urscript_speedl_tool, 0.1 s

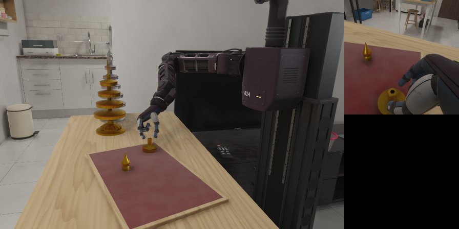R -73 311 830, 18 82 -55, -95 0 -30, 17, tips 12 19 104, 13 60 105, 6 36 63, -8 34 55, -18 33 50. Base. Camera 372, 1 27 96, 100 -2 0

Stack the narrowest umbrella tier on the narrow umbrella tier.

speedl(in_tool([-0.003, 0.002, 0.036, 0.00, 0.00, 0.00]), a=5)
rq_move(201)
set_thumb([0.000, 0.000, 0.000])
set_index([0.000, 0.000, 0.000])
set_middle([0.000, 0.000, 0.000])
set_ring([0.000, 0.000, 0.000])
set_little([0.000, 0.000, 0.000])
set_base([0.000, 0.000, 0.00])
